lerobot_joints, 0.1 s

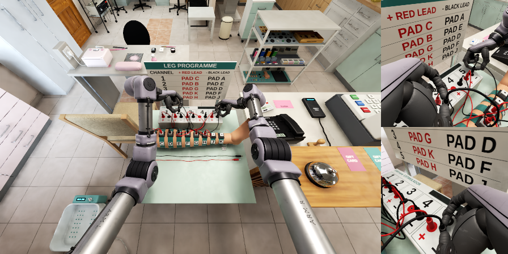R joints 64 5 24 48 -78 -22, 682 -168 945, -36 52 -77, 89 44 -11, 0, tips 15 36 108, 22 56 110, 5 46 62, -12 44 55, -28 41 51. L joints 48 -8 80 34 -104 10, 619 58 1071, -37 -48 -80, -89 43 15, 0, tips 15 -35 109, 22 -56 110, 5 -45 62, -12 -43 55, -28 -40 50. Torso joints 802. Base. Head 0 60. Camera 227 0 1579, 50 0 -87, 0 -100 0
{"right_j1.pos": 64.1, "right_j2.pos": 5.4, "right_j3.pos": 24.2, "right_j4.pos": 48.3, "right_j5.pos": -78.1, "right_j6.pos": -21.8, "right_grip.pos": 0, "right_thumb_x.pos": 15.1, "right_thumb_y.pos": 35.7, "right_thumb_z.pos": 108.3, "right_index_x.pos": 21.7, "right_index_y.pos": 56.4, "right_index_z.pos": 110.1, "right_middle_x.pos": 5.0, "right_middle_y.pos": 45.7, "right_middle_z.pos": 62.2, "right_ring_x.pos": -11.9, "right_ring_y.pos": 43.6, "right_ring_z.pos": 55.2, "right_little_x.pos": -27.9, "right_little_y.pos": 40.9, "right_little_z.pos": 50.8, "left_j1.pos": 48.2, "left_j2.pos": -8.4, "left_j3.pos": 79.8, "left_j4.pos": 33.6, "left_j5.pos": -104.2, "left_j6.pos": 9.8, "left_grip.pos": 0, "left_thumb_x.pos": 15.0, "left_thumb_y.pos": -35.5, "left_thumb_z.pos": 108.5, "left_index_x.pos": 21.7, "left_index_y.pos": -56.3, "left_index_z.pos": 109.6, "left_middle_x.pos": 5.0, "left_middle_y.pos": -45.1, "left_middle_z.pos": 62.1, "left_ring_x.pos": -11.8, "left_ring_y.pos": -43.0, "left_ring_z.pos": 55.3, "left_little_x.pos": -27.8, "left_little_y.pos": -40.4, "left_little_z.pos": 50.0, "t1.pos": 802.3, "forward.pos": 0.0, "left.pos": 0.0, "turn_left.pos": 0.0, "pan.pos": 0.1, "tilt.pos": 60.0}

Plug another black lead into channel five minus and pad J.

{"right_j1.pos": 65.3, "right_j2.pos": 5.4, "right_j3.pos": 21.1, "right_j4.pos": 48.4, "right_j5.pos": -76.8, "right_j6.pos": -23.3, "right_grip.pos": 0, "right_thumb_x.pos": 17.7, "right_thumb_y.pos": 45.2, "right_thumb_z.pos": 104.0, "right_index_x.pos": 20.7, "right_index_y.pos": 46.5, "right_index_z.pos": 104.1, "right_middle_x.pos": 5.0, "right_middle_y.pos": 45.2, "right_middle_z.pos": 62.5, "right_ring_x.pos": -11.7, "right_ring_y.pos": 43.7, "right_ring_z.pos": 55.2, "right_little_x.pos": -27.9, "right_little_y.pos": 40.8, "right_little_z.pos": 50.9, "left_j1.pos": 48.1, "left_j2.pos": -8.4, "left_j3.pos": 79.8, "left_j4.pos": 33.6, "left_j5.pos": -104.2, "left_j6.pos": 9.8, "left_grip.pos": 0, "left_thumb_x.pos": 17.2, "left_thumb_y.pos": -43.8, "left_thumb_z.pos": 105.3, "left_index_x.pos": 20.7, "left_index_y.pos": -46.4, "left_index_z.pos": 103.5, "left_middle_x.pos": 5.0, "left_middle_y.pos": -45.2, "left_middle_z.pos": 62.1, "left_ring_x.pos": -11.8, "left_ring_y.pos": -43.0, "left_ring_z.pos": 55.3, "left_little_x.pos": -27.8, "left_little_y.pos": -40.4, "left_little_z.pos": 50.0, "t1.pos": 802.3, "forward.pos": -0.2, "left.pos": 0.0, "turn_left.pos": 0.0, "pan.pos": 0.3, "tilt.pos": 60.1}
